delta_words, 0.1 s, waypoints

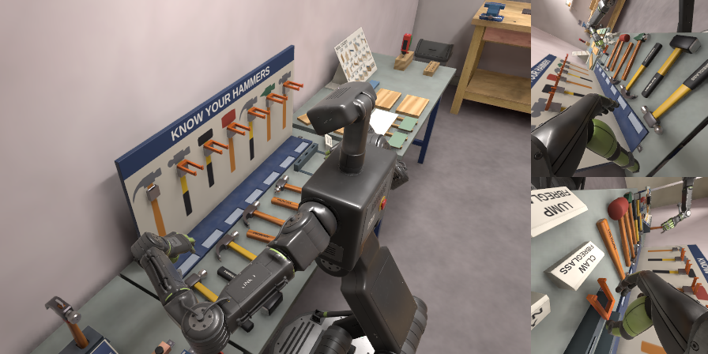R 262 1110 1482, -55 75 36, -54 0 -84, 54, tips 16 12 124, 24 81 126, 7 81 125, -10 40 66, -21 39 60. L -292 982 823, -26 94 23, -67 0 -74, 96, tips 15 12 123, 21 -106 124, 4 -106 125, -13 -107 122, -28 -104 102. Base. Camera 1186, -1 62 78, 100 2 0

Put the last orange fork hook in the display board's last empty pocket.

R left 1 near 1 open 1t500499500i500500500m500501500r500500500l500500500 L right 0 tipaway 0 B500501500
